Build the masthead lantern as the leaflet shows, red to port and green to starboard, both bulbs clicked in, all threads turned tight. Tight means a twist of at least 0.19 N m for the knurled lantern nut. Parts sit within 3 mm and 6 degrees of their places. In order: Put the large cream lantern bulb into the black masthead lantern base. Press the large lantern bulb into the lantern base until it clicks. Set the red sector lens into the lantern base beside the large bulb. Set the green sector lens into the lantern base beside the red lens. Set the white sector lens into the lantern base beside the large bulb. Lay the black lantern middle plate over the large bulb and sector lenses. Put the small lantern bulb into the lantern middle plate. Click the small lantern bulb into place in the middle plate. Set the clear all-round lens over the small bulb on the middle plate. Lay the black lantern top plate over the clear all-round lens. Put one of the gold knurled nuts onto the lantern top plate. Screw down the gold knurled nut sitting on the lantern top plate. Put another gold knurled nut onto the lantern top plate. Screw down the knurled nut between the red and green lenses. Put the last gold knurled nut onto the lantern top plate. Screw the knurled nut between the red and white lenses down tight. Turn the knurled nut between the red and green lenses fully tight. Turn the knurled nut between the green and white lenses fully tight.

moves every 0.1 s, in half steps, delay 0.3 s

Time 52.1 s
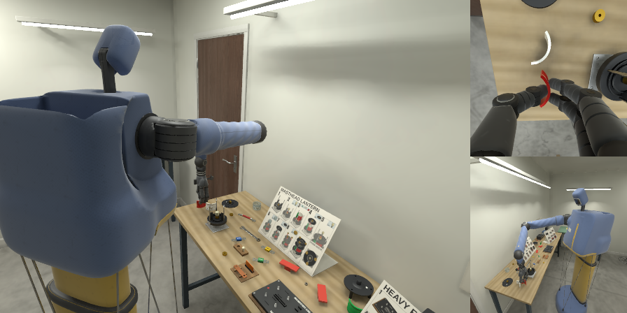C519 R453709640502600495549495413000t500489676i515509677m485509677e527578582

R497484496502502500500
R501470494504504499500
R506452487508506499500
R510438480512510500500e542462476
R518420468518516501500
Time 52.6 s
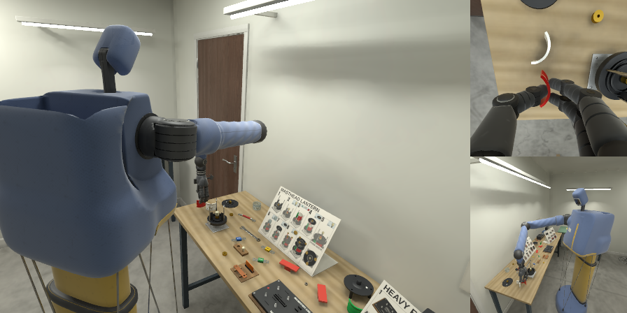C519 R454707640503600496548495412000t500489676i515509677m485509677e529576581

R526408456523520502500
R532404443527524503500
R537406434527528505500
R541416423517530505500
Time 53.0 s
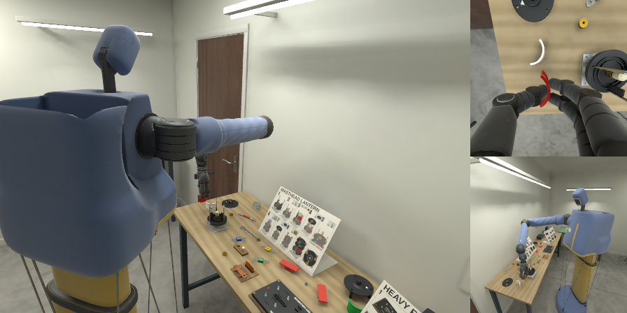C519 R457693635503600507540505408000t500489676i515509677m485509677e541567573

R543432417505530505500
R544456410491530506500e549438444
R544480408479528506500e533420457
R539498415471522505500e519432470
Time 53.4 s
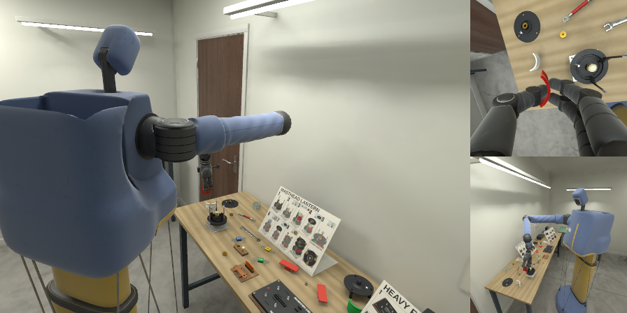C519 R465675621503597522521521405000t500489676i515509677m485509677e558559558

R537510424469518506500e521470470
R529512440470514504500
R525514451476510502500
R517512462484506501500
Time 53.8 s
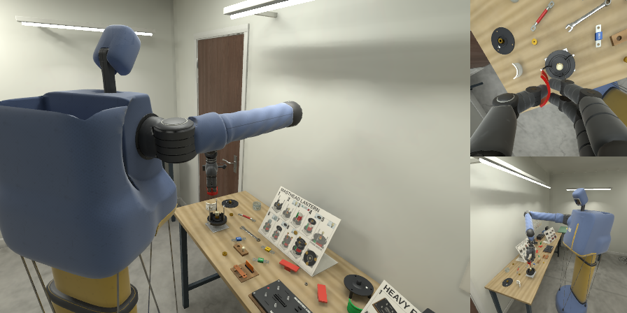C519 R474672603501600509502509400000t500489676i515509677m485509677e563546550

R511506473490504502500
R501500486
hold
R496498499498500498500
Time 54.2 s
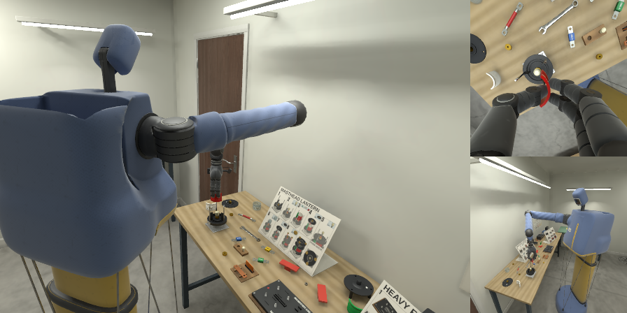C519 R480674593499600495496495400000t500489676i515509677m485509677e566548547

hold
hold
R498510500
R501522504
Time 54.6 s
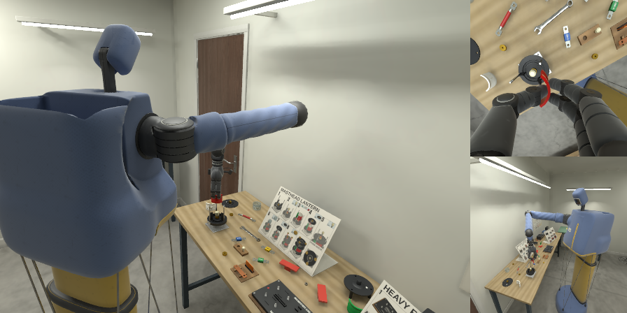C519 R480675592499600493495493400000t500489676i515509677m485509677e565548547

R499538504
R499548504500498500500
R498560502e497540507
R498566500500500500500e497540507
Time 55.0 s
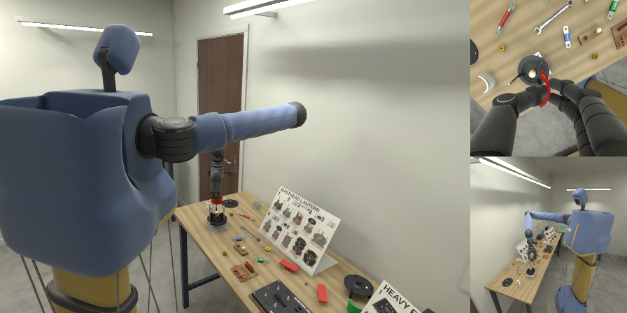C519 R480678593499600493495493400000t500489676i515509677m485509677e565551548

R496562499
R497556496
R498548498
R498544498
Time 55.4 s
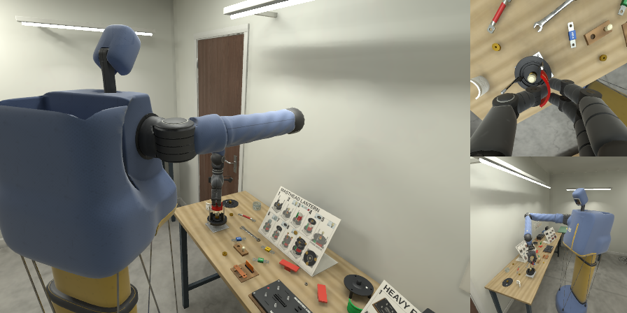C519 R480691593499600492496492400000t500489676i515509677m485509677e563559551

R498532500
R498524500
R496512503
R497506505
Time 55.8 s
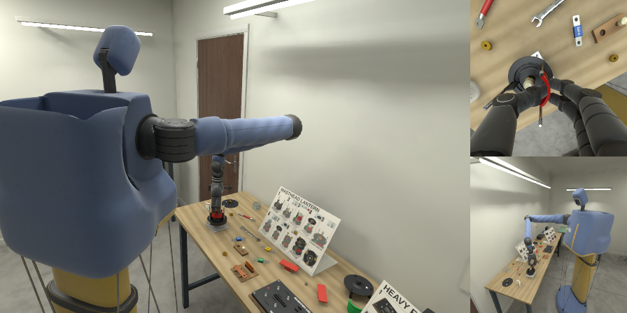C519 R480702593499600492496492400000t500489676i515509677m485509677e563566552

R497504505
R496506501
R498508498
R498508498
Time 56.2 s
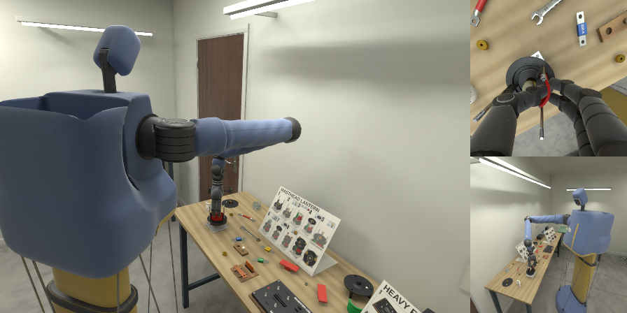C519 R480705594499600492495492400000t500489676i515509677m485509677e562567552

hold
hold
Rt500504499i500496499m500496499
Rt500501500i500499500m500499500
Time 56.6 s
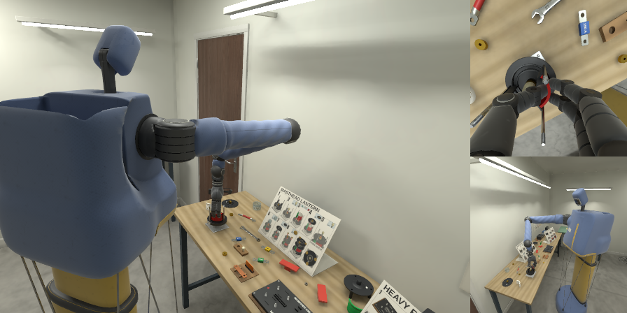C519 R480706594499600492495492400000t500489676i515509677m485509677e562569552

Rt500498500i500502500m500501500
Rt500497500i500503500m500503500
Rt500495500i500504500m500504500
Rt500494501
Rt500494501m500503499
Rt500493502
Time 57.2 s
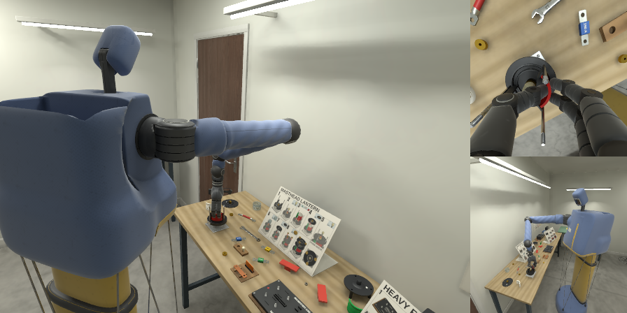C519 R480706594499600492495492400001t500488675i515512678m485512678e562569552

Rt500492502m500501500
Rt500492502
R498498500t500491502
R498498498t500491503
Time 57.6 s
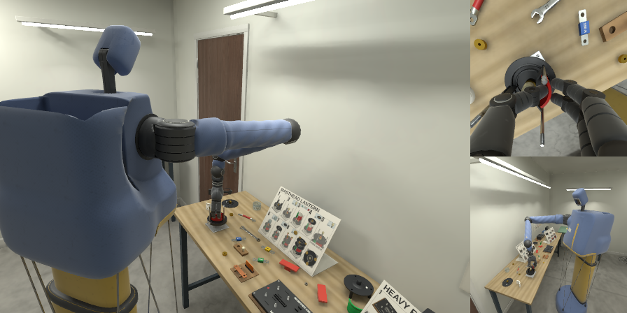C519 R480707594499600492495492400005t500487674i515514678m485515677e562569552

R498490498t500490504e502494498
R498480500e504484497
R496468503t500492503
R496458501
R498444498t500498501
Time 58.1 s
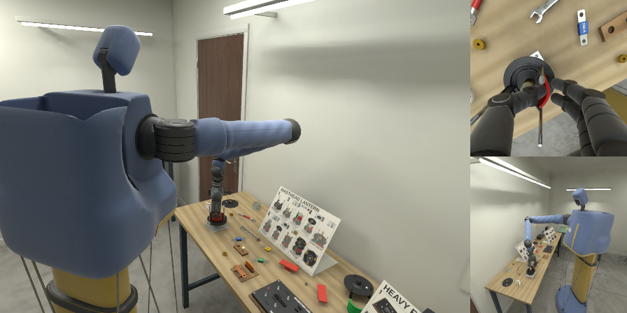C519 R480706593499600492496492400010t500483676i515514678m485515678e562567552

R497432496t500504499i500502500m500501500
R497430496t500505499i500503500
R498436498e508456490
R498450500m500501500e505468493
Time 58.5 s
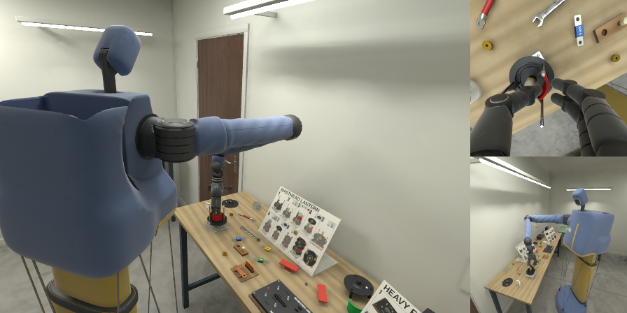C519 R480697594499600493495493400016t500477678i515514678m485515678e564561551

R496462501e503476495
R496478499
hold
hold
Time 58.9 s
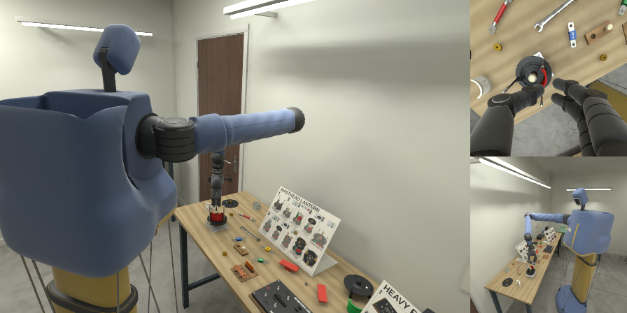C519 R480685594499600493495493400013t500481677i515517678m485516678e564554549

hold
R506494491t500492500i500509500m500509501
R517492481500502498500
R533488469502504498500
R545486459504506497500m500503500
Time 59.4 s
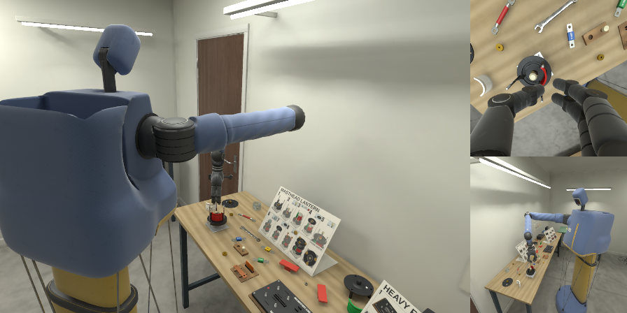C519 R480683594499600492496492400014t500481677i515517678m485517678e565553549

R561486446509508496500
R573486435515510495500e565494388
R580488428517512495500
R582488426517512495500e563492360
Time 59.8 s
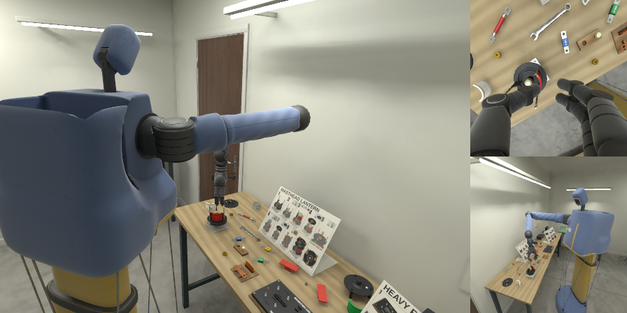C519 R488681587500600494492494400030t500473677i515525678m485525679e573552537

R585494421509514496500e556496355
R585496423504516499500e546500355
R587502423498518500500
R587502423496518501500
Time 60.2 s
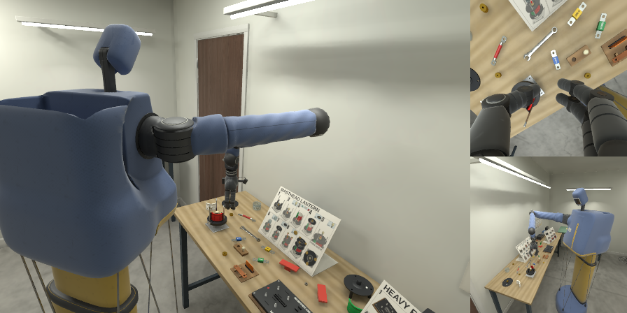C519 R506679572503600506484507402030t500473677i515526678m485525678e585550509

R587506419496518499500
R587508419500520498500
R585510419501520496500
R584512417501520496500
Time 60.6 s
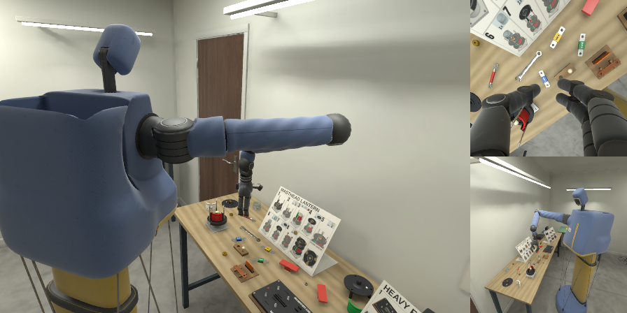C519 R524680556503600505472506404030t500473677i515526678m485525678e592553478

R583512419503520493500
R582514418504522491500
R582514418504522489500
R582516416504522489500
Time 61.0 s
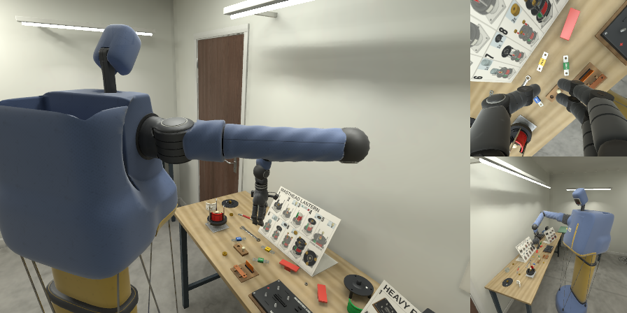C519 R543683539506600505458507409030t500473677i515526678m485525678e592559447

R580518416506520487500e457530366
R578518416505520485500e453536370
R578518416505520485500
R578518416506520489500
